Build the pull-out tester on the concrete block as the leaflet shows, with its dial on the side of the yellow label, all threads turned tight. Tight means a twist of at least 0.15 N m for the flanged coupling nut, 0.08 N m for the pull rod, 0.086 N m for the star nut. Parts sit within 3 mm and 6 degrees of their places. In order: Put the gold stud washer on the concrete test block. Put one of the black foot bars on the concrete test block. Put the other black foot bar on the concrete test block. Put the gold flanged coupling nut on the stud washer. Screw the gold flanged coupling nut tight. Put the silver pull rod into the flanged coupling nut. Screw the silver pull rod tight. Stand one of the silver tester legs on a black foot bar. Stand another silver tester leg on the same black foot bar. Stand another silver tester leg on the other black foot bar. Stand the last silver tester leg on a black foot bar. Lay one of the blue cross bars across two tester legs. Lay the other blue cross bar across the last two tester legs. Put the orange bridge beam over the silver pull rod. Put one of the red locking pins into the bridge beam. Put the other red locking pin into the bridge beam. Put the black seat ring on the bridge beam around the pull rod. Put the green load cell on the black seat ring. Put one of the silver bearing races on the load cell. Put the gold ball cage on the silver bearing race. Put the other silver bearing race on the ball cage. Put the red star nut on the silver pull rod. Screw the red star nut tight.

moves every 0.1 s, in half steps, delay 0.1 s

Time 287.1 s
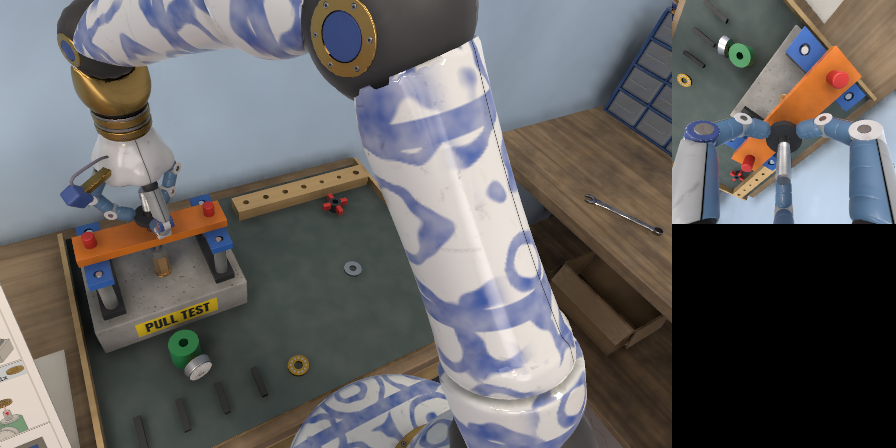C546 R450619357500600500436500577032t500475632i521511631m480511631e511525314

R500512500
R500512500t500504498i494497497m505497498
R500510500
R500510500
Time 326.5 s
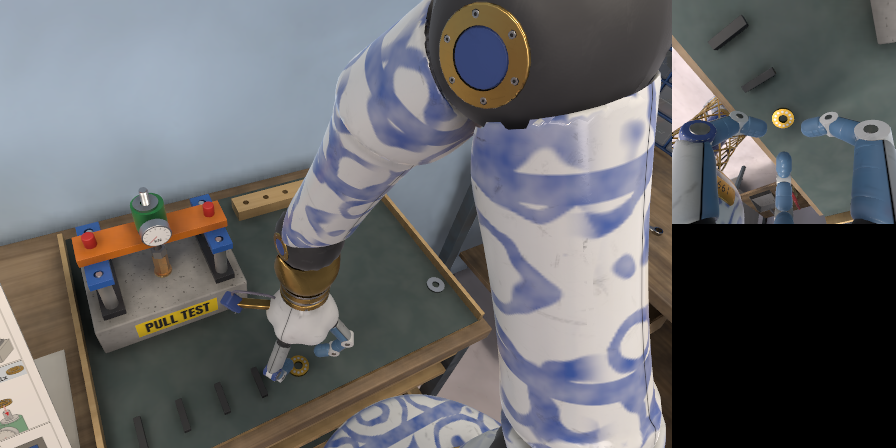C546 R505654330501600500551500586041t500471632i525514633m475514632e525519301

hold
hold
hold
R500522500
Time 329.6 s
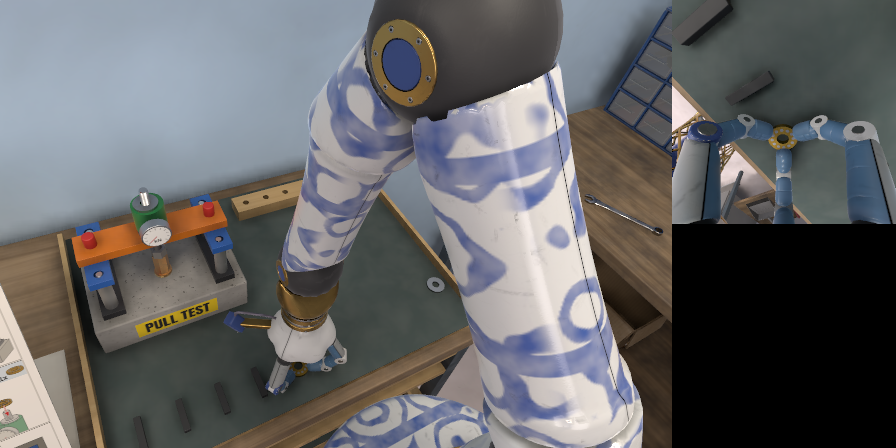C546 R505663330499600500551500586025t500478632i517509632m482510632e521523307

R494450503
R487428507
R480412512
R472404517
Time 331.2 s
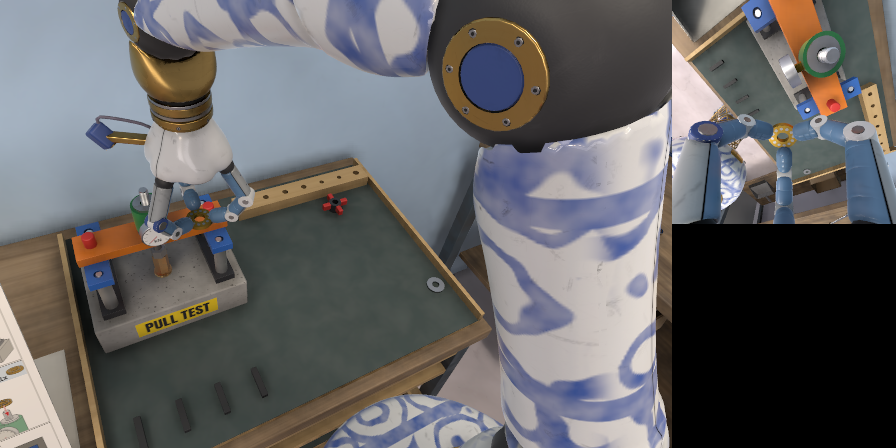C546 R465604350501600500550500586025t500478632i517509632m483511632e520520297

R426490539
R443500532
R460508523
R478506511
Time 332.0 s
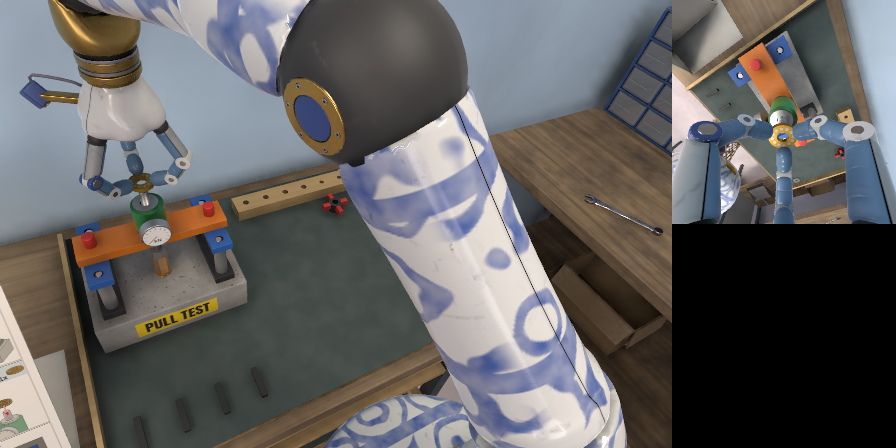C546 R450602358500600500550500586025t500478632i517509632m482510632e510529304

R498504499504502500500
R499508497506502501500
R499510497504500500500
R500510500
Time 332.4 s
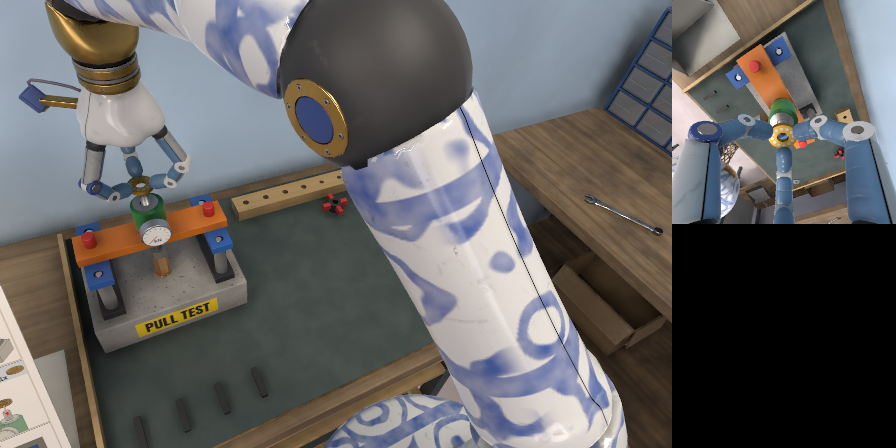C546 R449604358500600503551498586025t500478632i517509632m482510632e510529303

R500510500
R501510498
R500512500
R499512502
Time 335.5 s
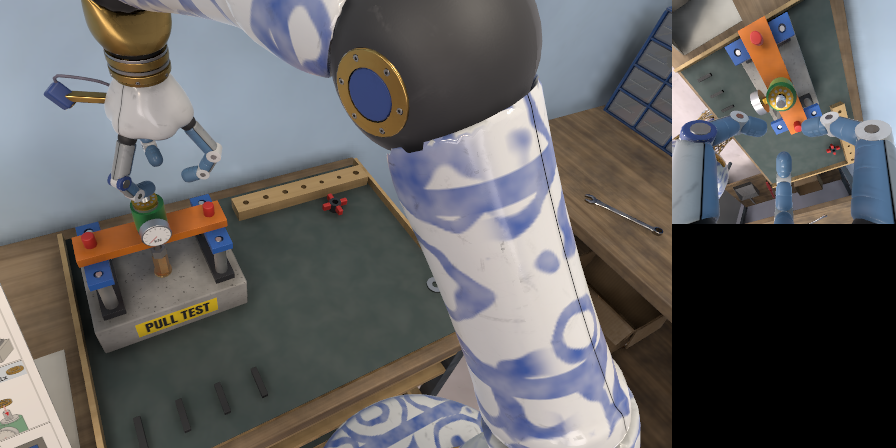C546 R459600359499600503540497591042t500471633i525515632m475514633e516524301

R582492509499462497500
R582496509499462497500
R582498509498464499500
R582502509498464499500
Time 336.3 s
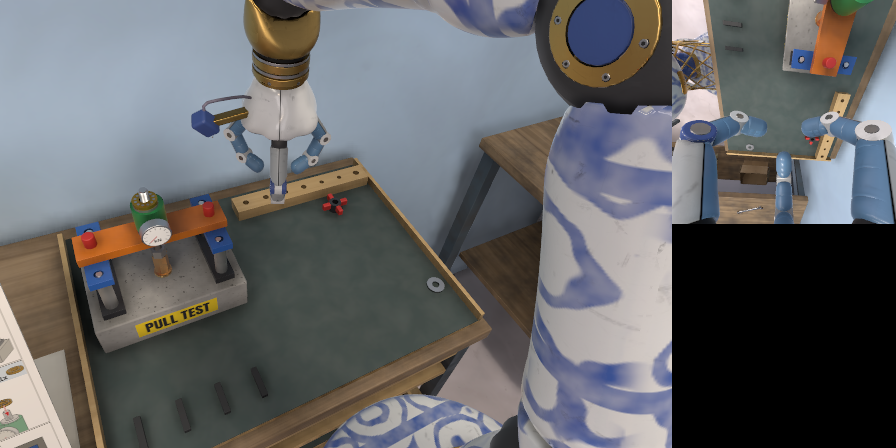C546 R495600363499600502487498599042t500471633i525515632m475514633e536514297

R582518509498464499500
R582522509498464499500
R585526508499464497500
R586530509499462497500
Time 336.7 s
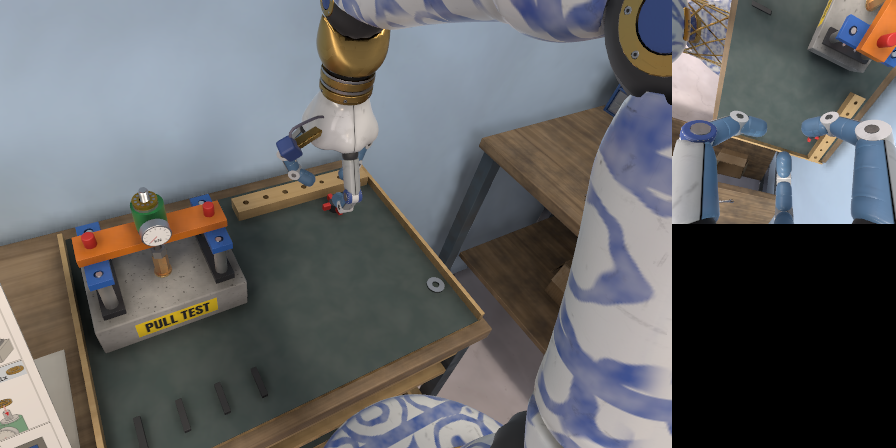C546 R512604365499600501460498592042t500471633i525515632m475514633e543512295

R585536508498462499500
R584542510498464499500
R585550511500464500500
R585558511500464500500
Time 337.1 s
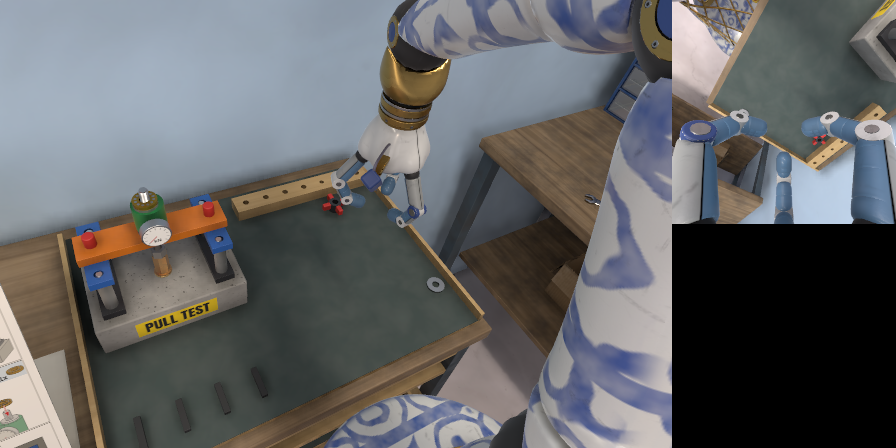C546 R533614368499600500434499575042t500471633i525515632m475514633e547512298

R582566509501466498500
R576574508501468498500
R570580507500470500500
R562586507500476500500
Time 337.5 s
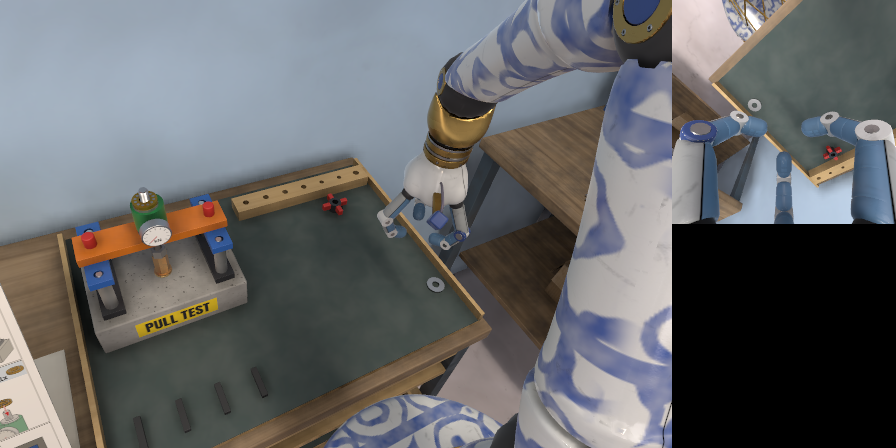C546 R550630370499600500418499557042t500471633i525515632m475514633e549515307

R553590504501484498500
R542590503501492498500
R530578503
R520564502
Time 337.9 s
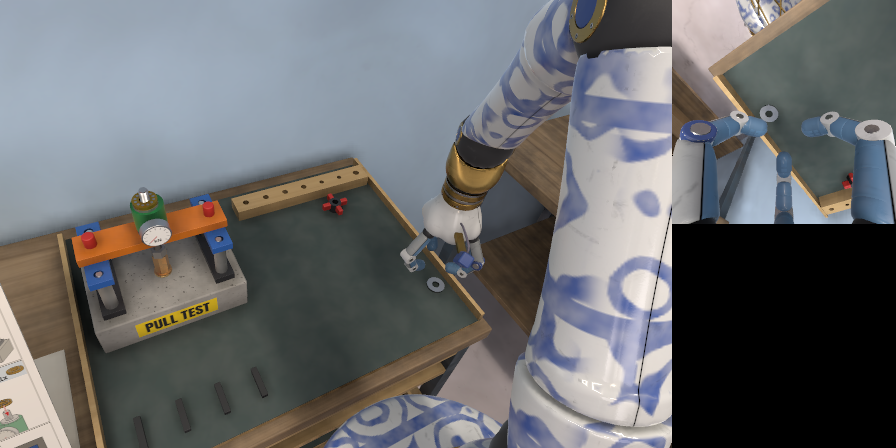C546 R559649371500600499414500551042t500471633i525515632m475514633e552522321

R511546501
R504530500
R502514501
hold
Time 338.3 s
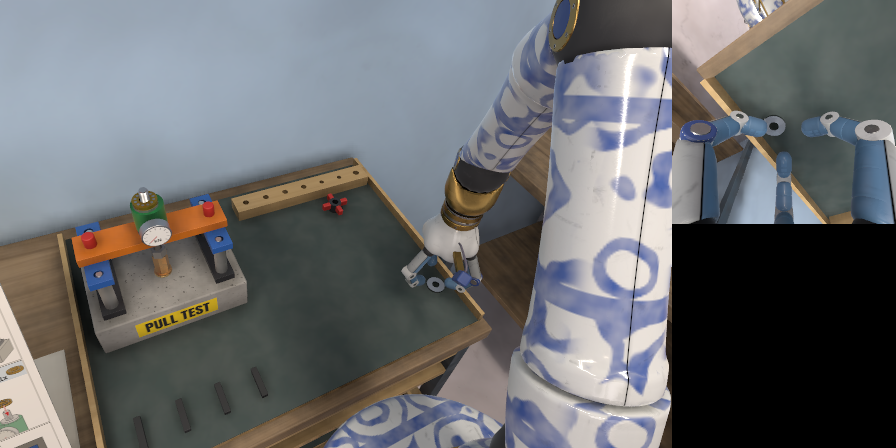C546 R561656371500600500414500551042t500471633i525515632m475514633e553526326

R500500500
hold
R500504500
R504520500
R507536499
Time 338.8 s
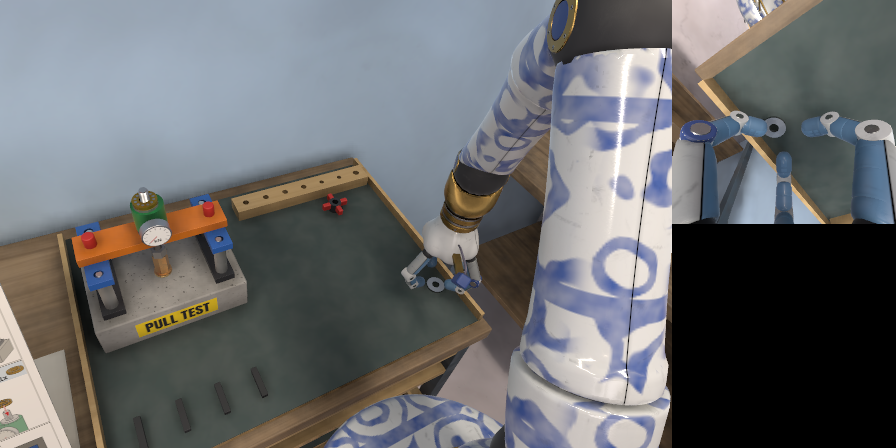C546 R561658371500600500414500551042t500471633i525515632m475514633e553527327

R506536501
R502526501
R500514500
R500504500
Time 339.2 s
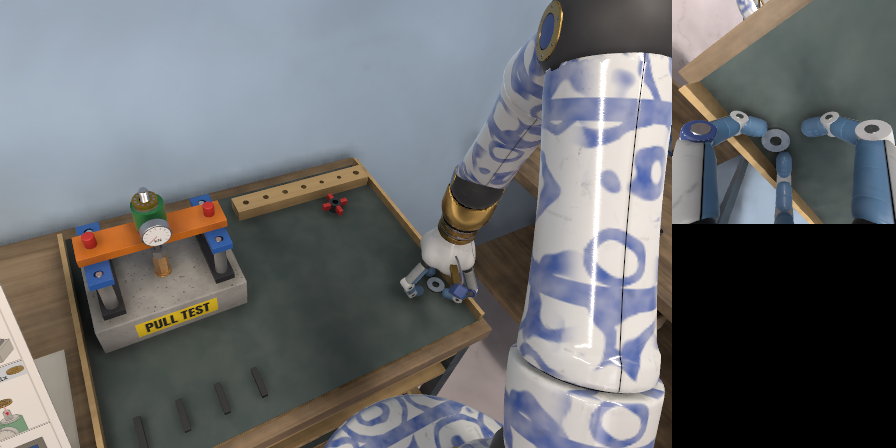C546 R562664371500600500414500551041t500471633i525515632m475514632e554530331

hold
Rt500499500
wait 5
Rm499501501
hold
hold
hold
hold
Rt500503500i498499500m501499501
Rt500506500i496498500m504498500
hold
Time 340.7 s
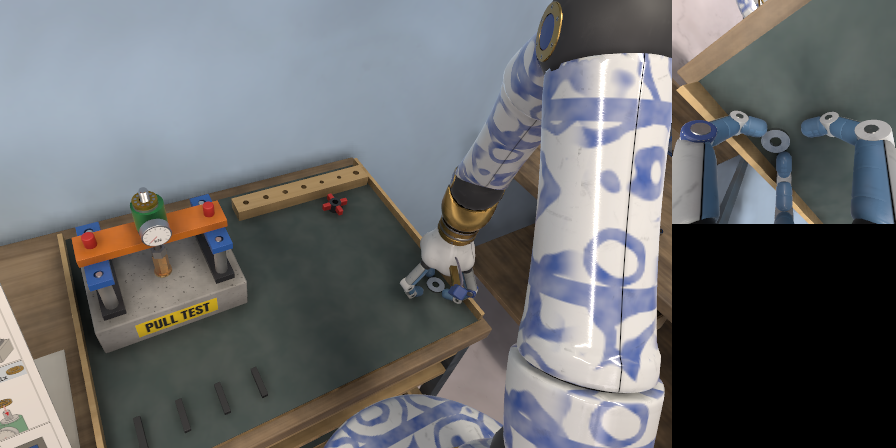C546 R562663371500600500414500551040t500472633i525514632m476514632e554530331

Rt500504500i496498500m504497500
Rt500498500i496498500m504498500
Ri496498500m499500500
Ri496497500m499500500
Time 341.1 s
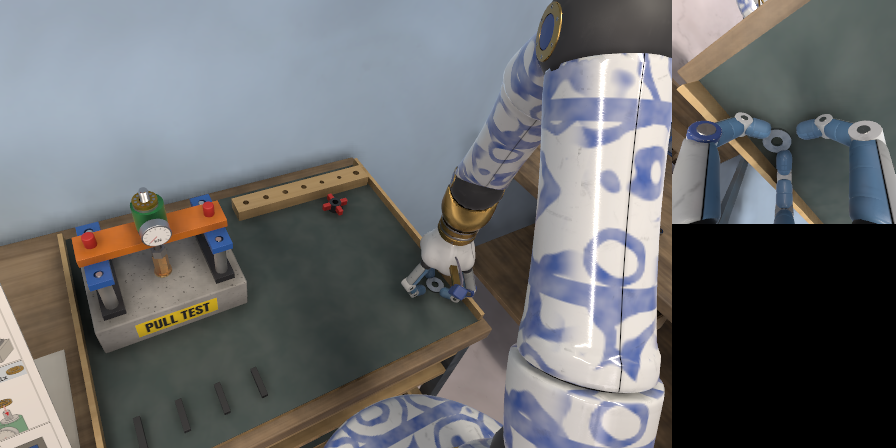C546 R562664371500600500414500551032t500474633i519511632m479512632e554530331

Ri496497500
Ri496497500
R500502500i496498500
Ri496498500
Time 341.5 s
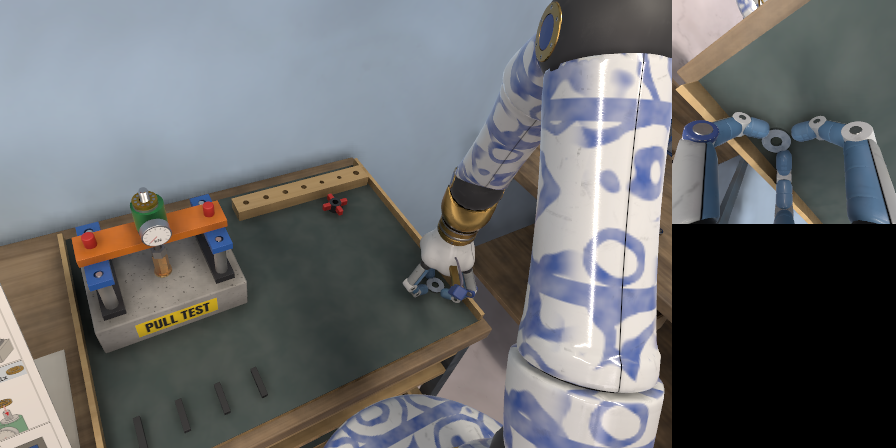C546 R562664371500600500414500551029t500474632i515508632m479513632e554531331

Ri496498500
Ri496498500
Ri496498500
Ri496498500
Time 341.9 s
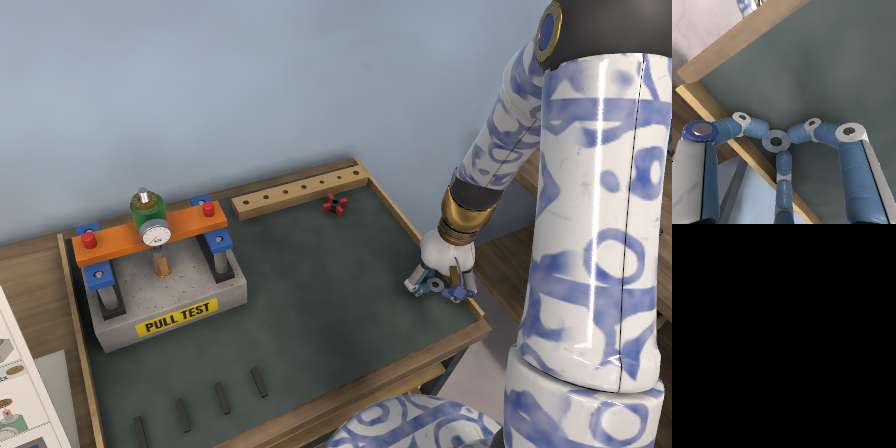C546 R562664371500600500414500551026t500474632i510506632m478512632e554531331

R500500500i496498500
Ri498499500
R500502500t500504499i499499498m502499499
Rt500506498i497498497m505497498
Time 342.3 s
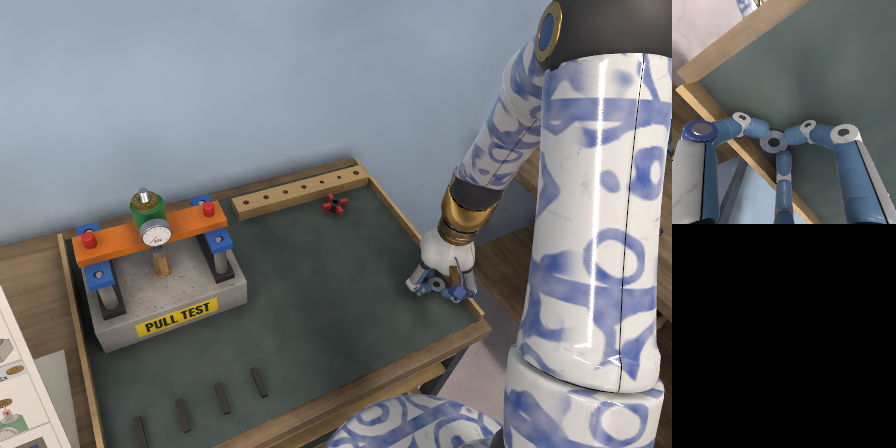C546 R562664371500600500414500551024t500474632i507504632m478512632e554530331

hold
Rt500505499i497498498m506496498
Rt500505498
hold
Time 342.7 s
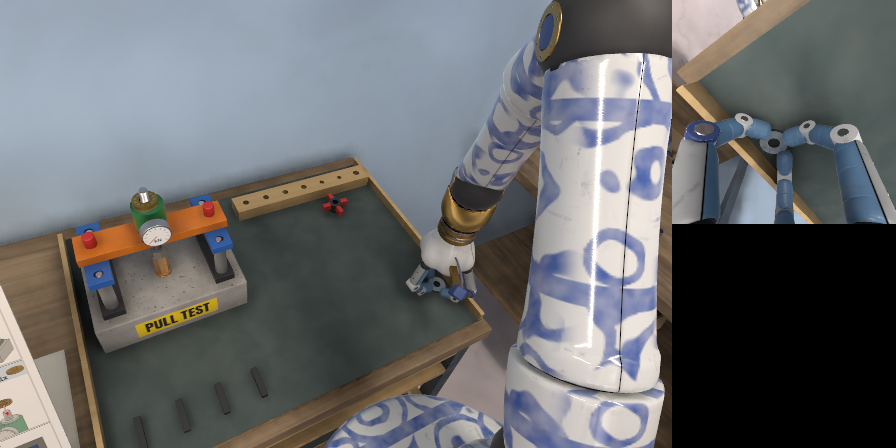C546 R562664371500600500414500551021t500476632i507504631m479513632e554530331

hold
hold
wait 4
Ri497500499m505494497
hold
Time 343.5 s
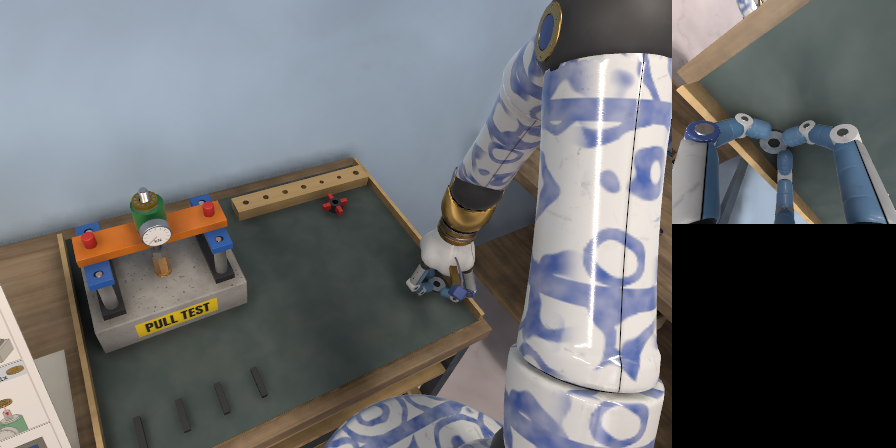C546 R562664371500600500414500551021t500476632i506503631m479513632e554530331

hold
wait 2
R500496500
R500488500
R500470500
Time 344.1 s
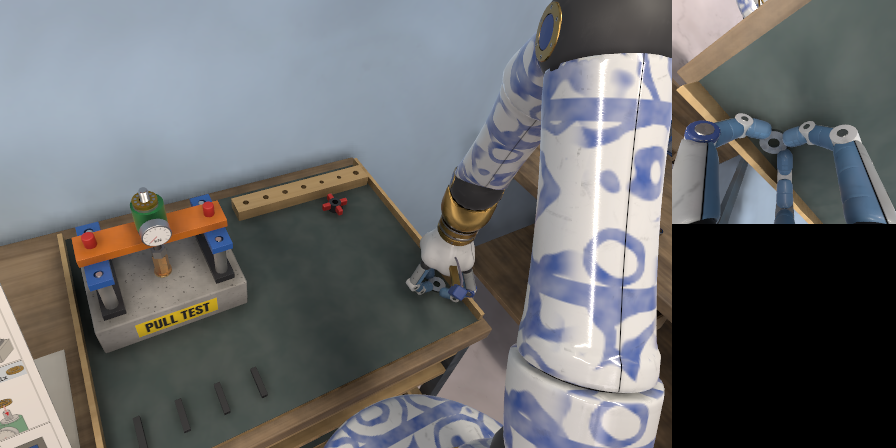C546 R562663371500600500414500551021t500476633i506504631m479513632e554530331

R498448499
R489422499
R479402497
R465396497
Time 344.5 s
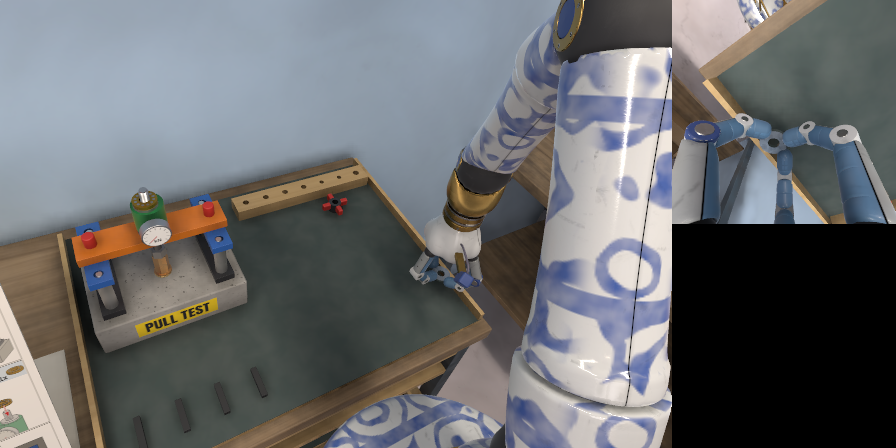C546 R561653371500600500414500551021t500476633i506504631m479513632e553524324

R456398496i499500499m505493496
R446404495
R438410493
R427416491t500505497i500499500
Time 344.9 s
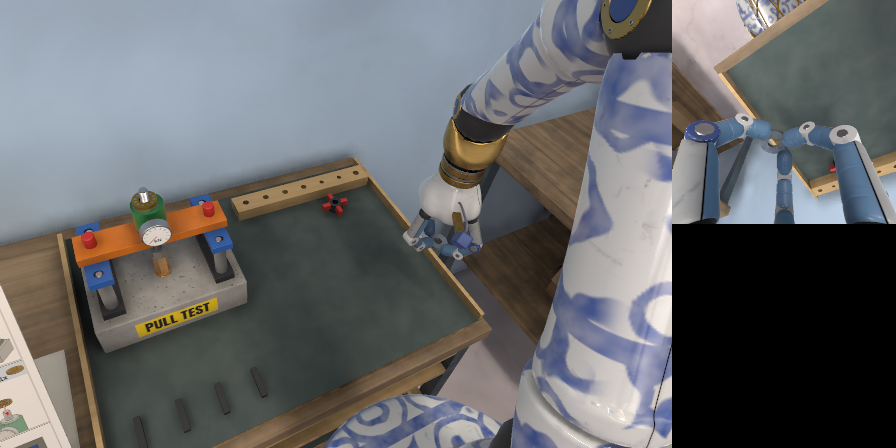C546 R550629370500600501414500551021t500476633i505504631m479513632e550514305

R420422492
R413430492
R409436490i498498498m505494497
R403444489
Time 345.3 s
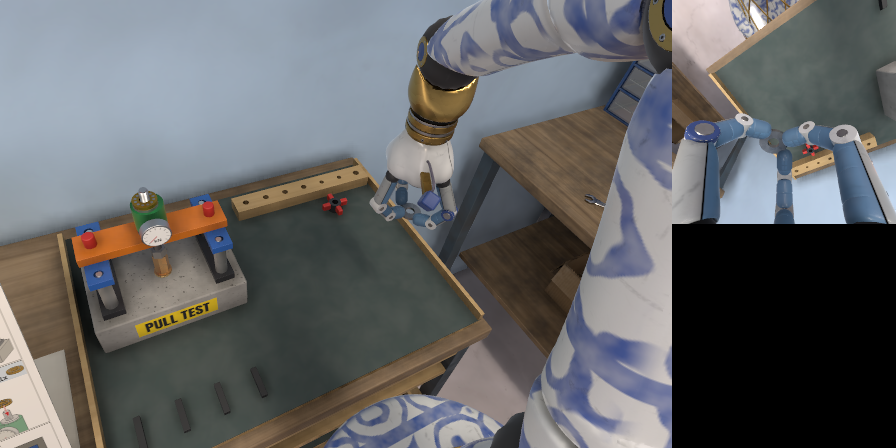C546 R533613367500600500414500551021t500476633i506504631m479513632e548512297

R401450488i499499499
R397458488
R395464487
R395470487500500500500
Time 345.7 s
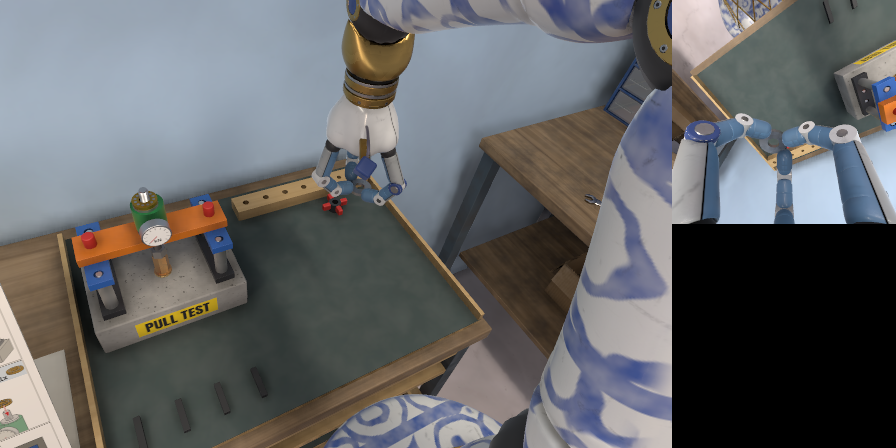C546 R514603365500600500414500551021t500476633i505504631m479513633e545512296

R394476489
R392482488
R390486487
R389490486
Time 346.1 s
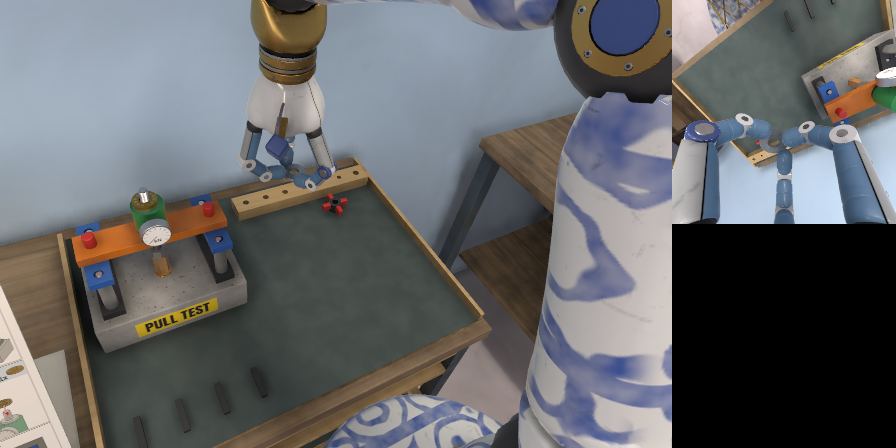C546 R492598362501600500414500551021t500476633i506504631m479513633e538514299

R390496487
R390502487
R392508488
R401514488
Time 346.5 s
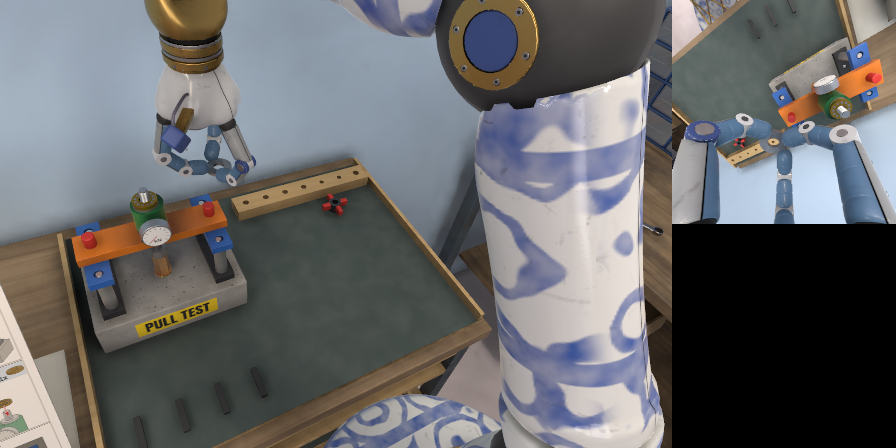C546 R465597359501600500414501551021t500476632i506504631m479513633e522522306

R415520489i499500500m505493496
R436522492
R457520494
R480512498
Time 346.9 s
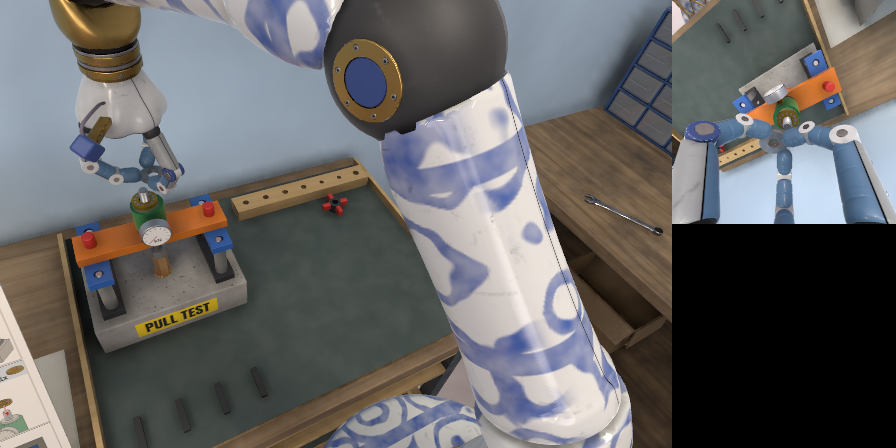C546 R450601357501600500414501551021t500476632i505504631m479513633e514528308

hold
R500500500
hold
hold
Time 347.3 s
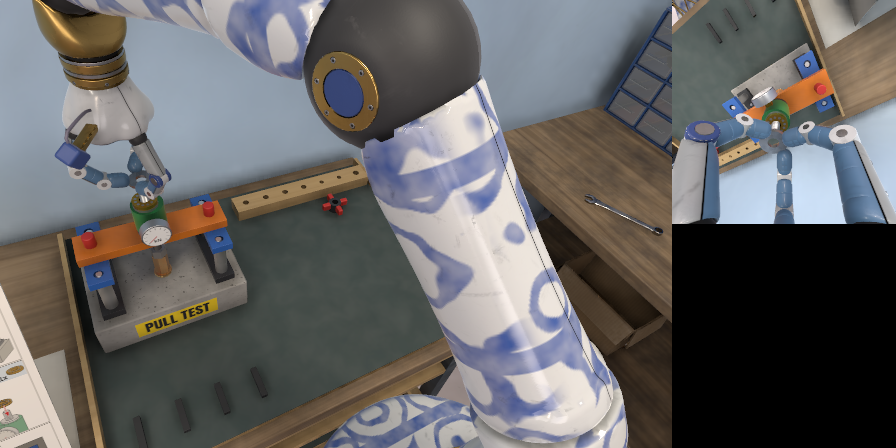C546 R447602356500600500414500551021t500476632i505504631m479513633e512530309

R500504500
R501508498
R500510496
R499510497
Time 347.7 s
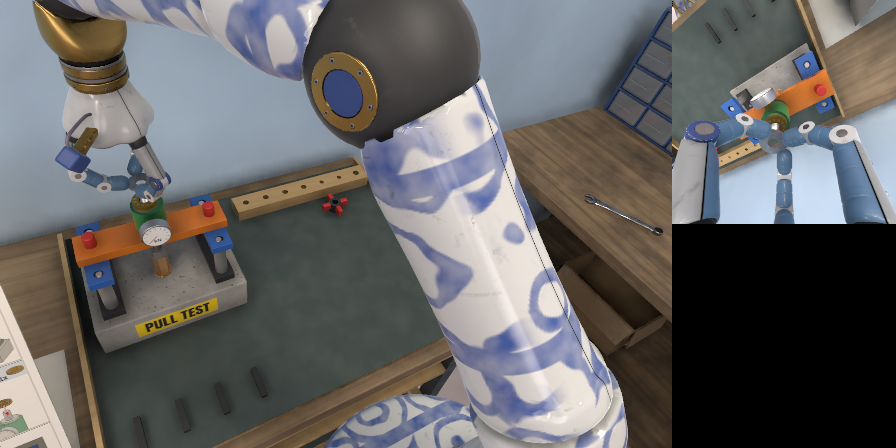C546 R447603356500600500414500551021t500476632i505504631m479513633e512530309

R501510498
R500512500
R500510500
R500512500
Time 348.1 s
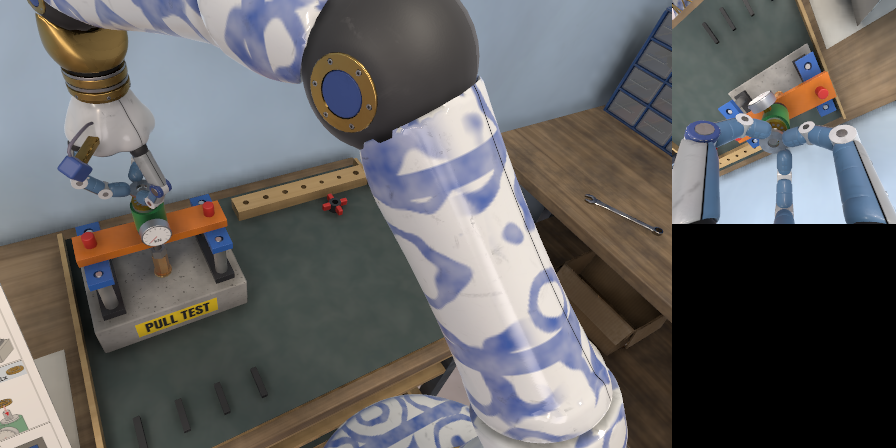C546 R447606356500600500414500551021t500476633i505504631m479513633e512530309

R502512501
R502510501
R500510500
R500510500
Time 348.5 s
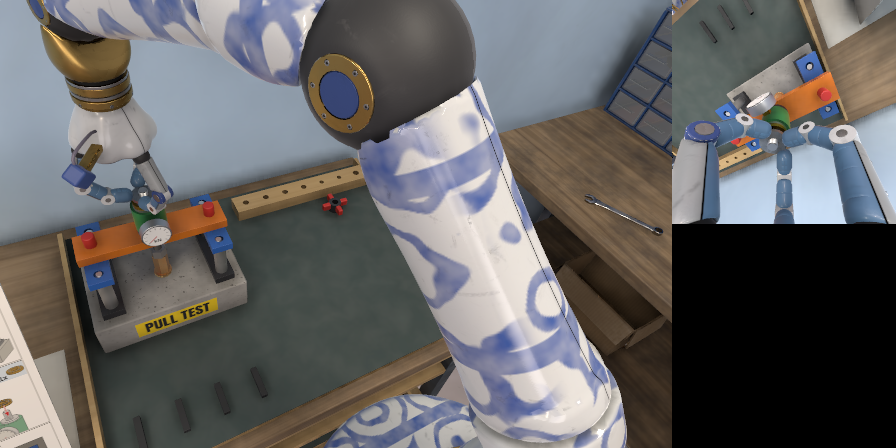C546 R447608356500600500414500551021t500476633i505504631m479513633e512530309

R500510500
R501508498i499501500
R500500500
hold
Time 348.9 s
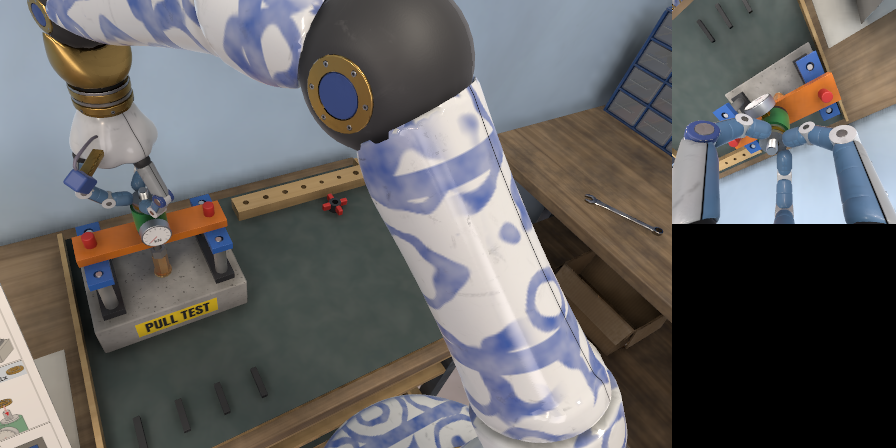C546 R447610356500600500414500551021t500476632i505504631m479513632e512530309

hold
Rt500505498i500498499m506494496
hold
hold
R500498500t500504498m505495497
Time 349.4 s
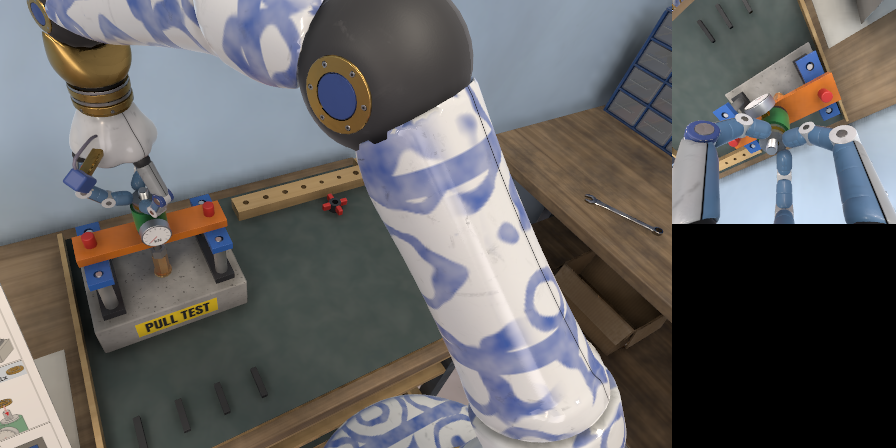C546 R447610356500600500414500551021t500476632i505504631m479513632e511530309

Rt500502499i499500500m502498499
R501496498t500499500i500501500m499500500
Ri501501500m499501500
R500496500t500498500i502501500m498501500
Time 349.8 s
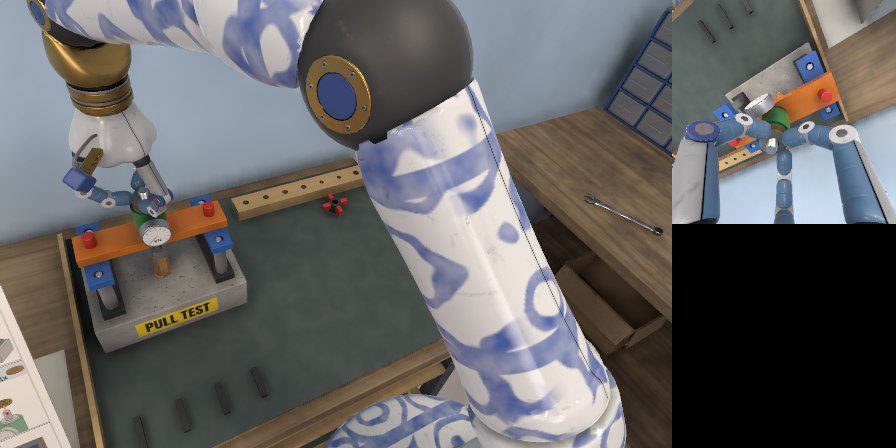C546 R447609356500600500414500551021t500476633i505504631m479513632e512530309

Rt500496500i505503500m496502500
R500494500t500492500i515508501m492504504
R502488501t500490504i523512505m488507510
R504474505t500491506i520511506m490505509
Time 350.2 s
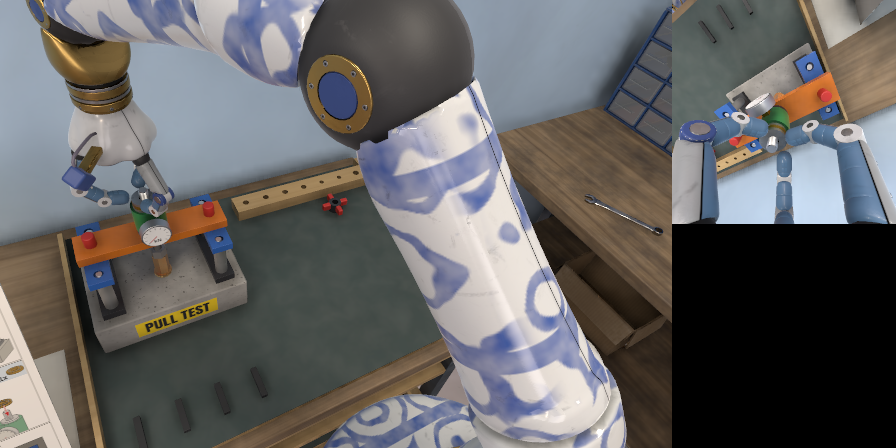C546 R447609356500600500414500551031t500471633i511507631m475515633e512530309

R512460511500498500500t500497503m496502504
R530460524500486500500m501499498
R546468537500472500500m503498496
R554478544498464499500
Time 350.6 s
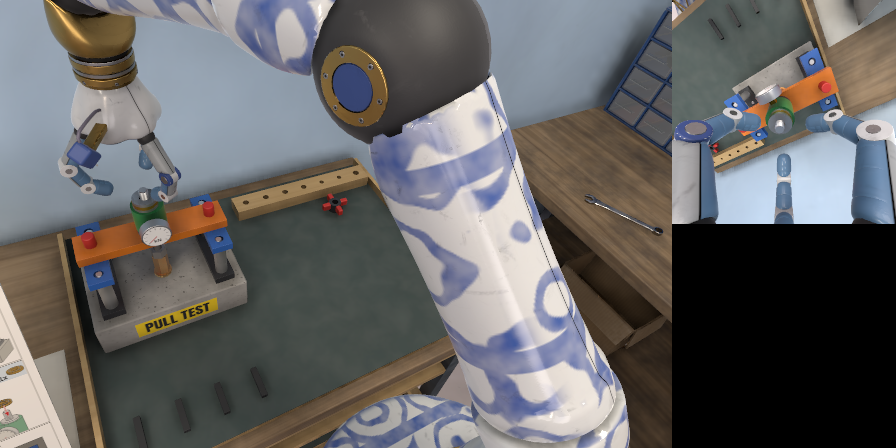C546 R450602358500600500412500547057t500464637i530518637m466519641e514529309

R555486545498462499500
R555494545500462500500
R555498545500462500500
R554500544500462500500
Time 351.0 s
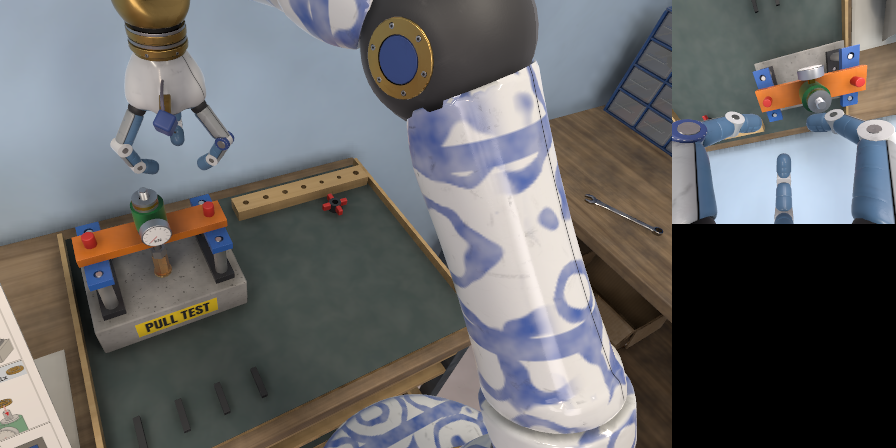C546 R463598369499600500402500518055t500465637i531518637m469518638e522526314

R553502545500462500500
R553506545500462500500
R555510545500462500500
R555514545501462498500
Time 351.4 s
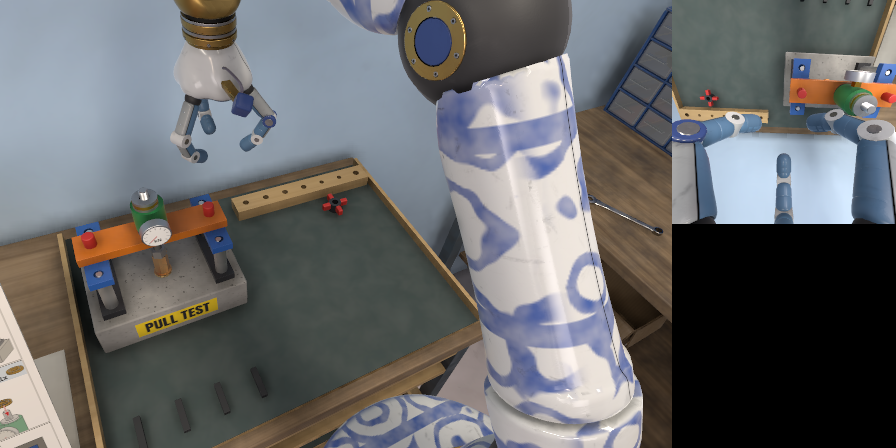C546 R474599379499600499401499490055t500465637i531518637m469518638e528527318

R555516545501460498500
R555522545500460500500
R555526545500462500500
R557530546500462500500
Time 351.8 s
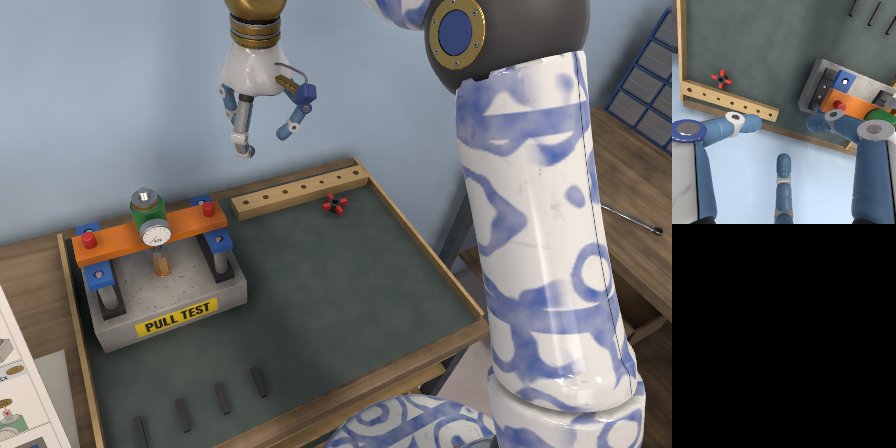C546 R486603388500600499408500462055t500465637i531518637m469518638e533529324

R554534546500462500500
R556542547500462500500
R557548546502462501500
R559558547502462501500
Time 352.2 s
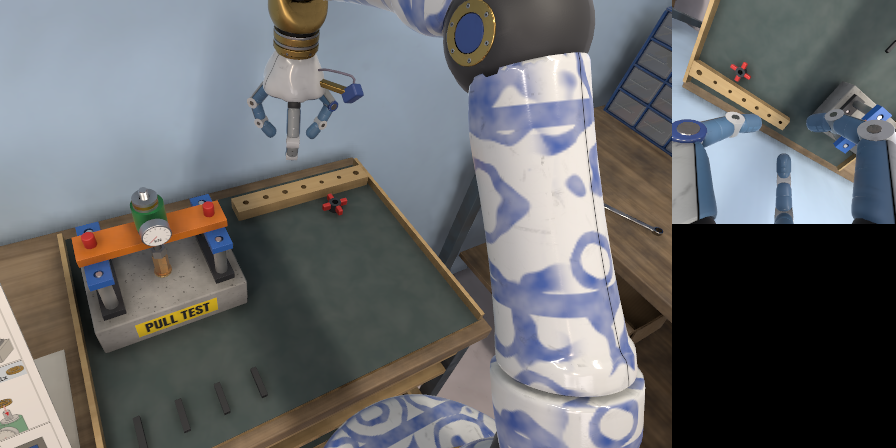C546 R498612398500600499422500437055t500465637i531518637m469518638e538533331

R557568546500464500500
R553578545500466500500
R548586541502470501500
R543592533502478501500
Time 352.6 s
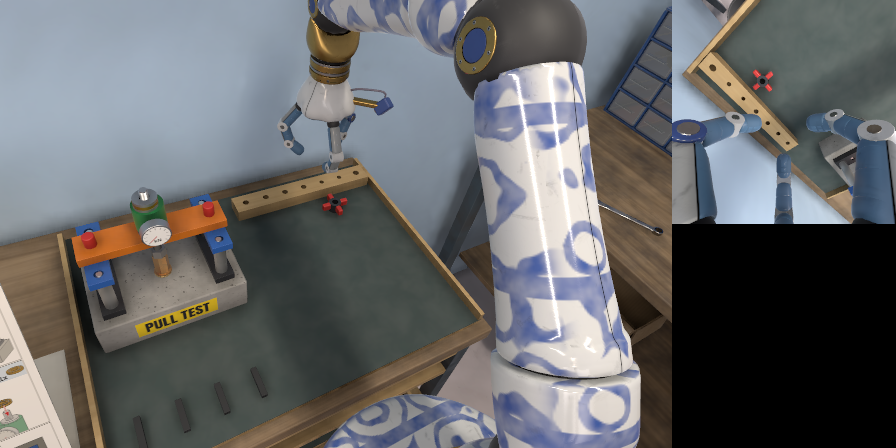C546 R509627408500600499441499419055t500465637i531518637m469518638e543541340

R535594527502488501500
R524586518503494499500
R516570512
R508550507
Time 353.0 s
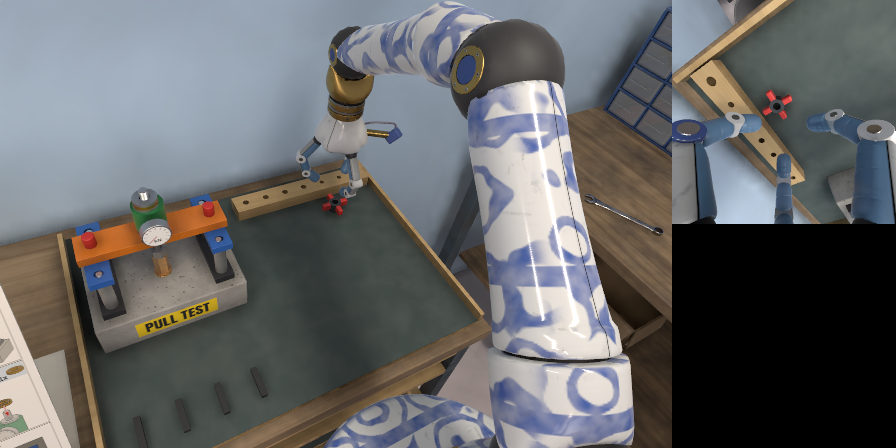C546 R516646414500600499449500414055t500465637i531518637m469518638e544550346

R505534503
R502516501
hold
hold
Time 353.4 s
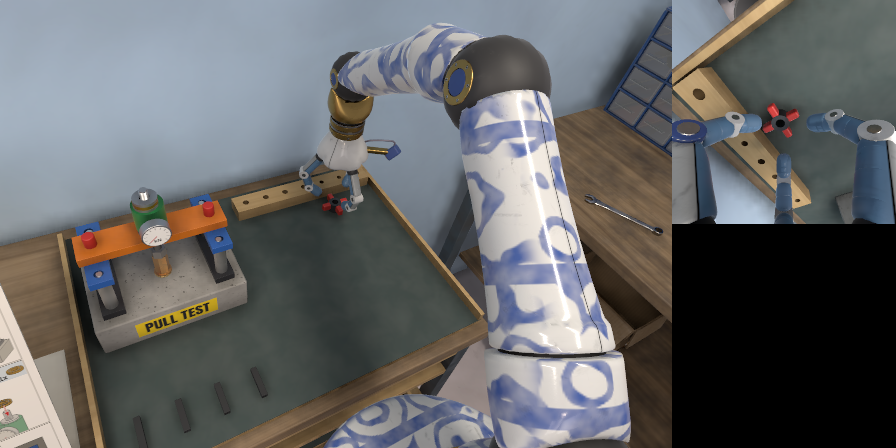C546 R517652414500600500449500414055t500465637i531518637m469518638e545552347

hold
R501516503
R502534505
R502540505
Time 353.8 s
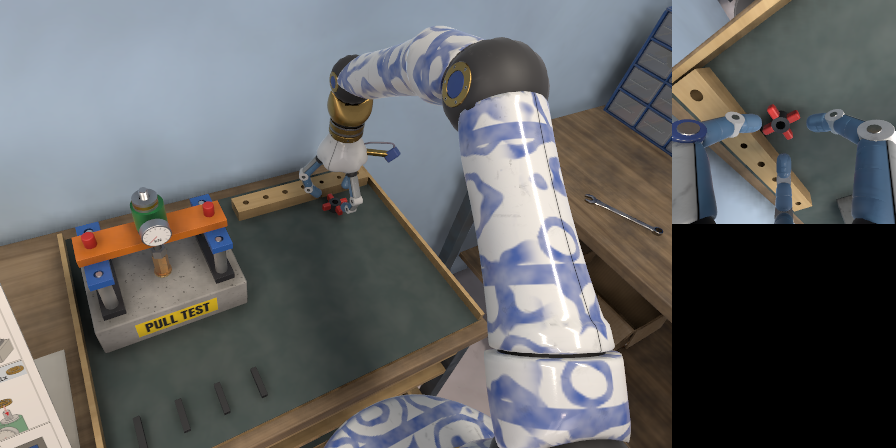C546 R517654415500600500449500414055t500465637i531518637m469518638e544553348

R502536501
R501526498
R500518500
R500508500
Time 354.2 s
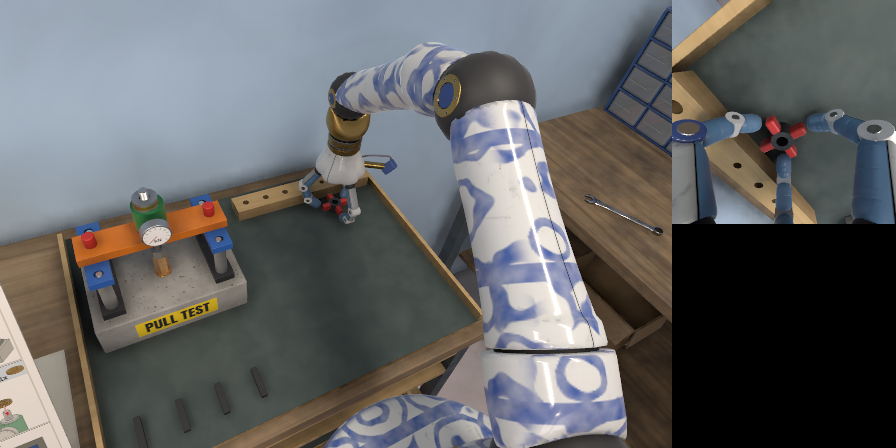C546 R517661415500600500449500414055t500465637i531518637m469518638e544557350

hold
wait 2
Rt500503497i496497496m505498495
Rt500504496
Ri496498496m504498496
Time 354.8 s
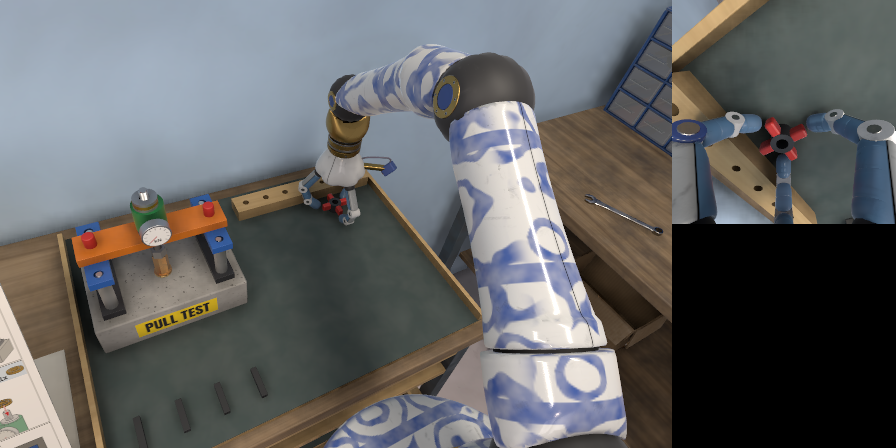C546 R517662415500600500449500414051t500466635i529517635m471517635e544558350

Ri496498499m503498499
Rt500501500m505497500
Rt500502500i499500500m501500500
Rt500503499i500500499
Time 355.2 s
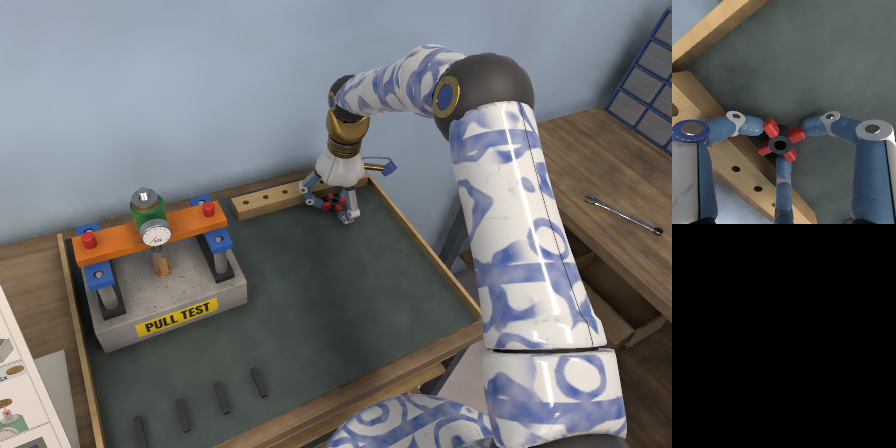C546 R517662415500600500449500414044t500468633i526515634m475514633e544558350

Rt500503499m499501499
hold
Rt500504500
Rt500502500i498499499m502499499
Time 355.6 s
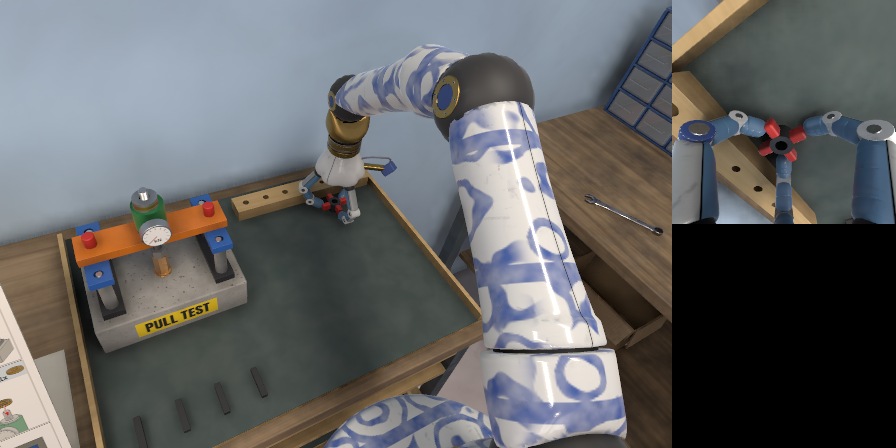C546 R517662415500600500449500414044t500471632i527516633m474515632e544558350

Rt500504499i494496498m505497498
Rt500505498i491494496m508495497
Rt500506497i490494495m508496496
Ri490494495m507498497
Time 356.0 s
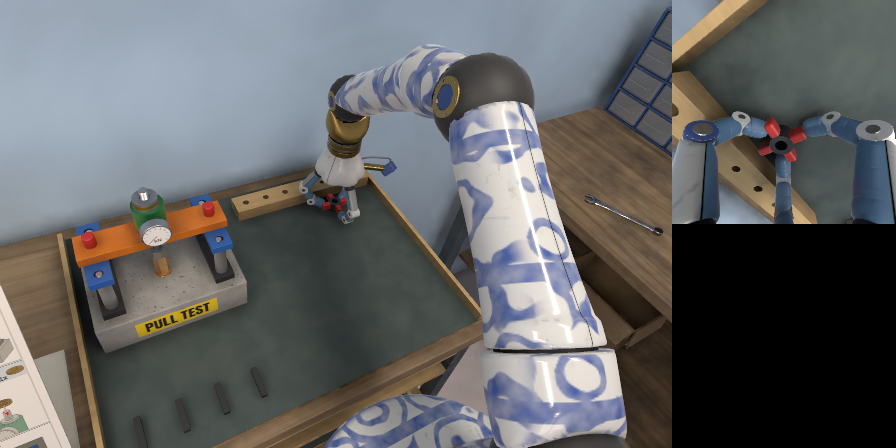C546 R517662415500600500449500414038t500474632i526515633m477511631e544558350

Rt500505498m506501499
Ri491494496
hold
Ri491493495
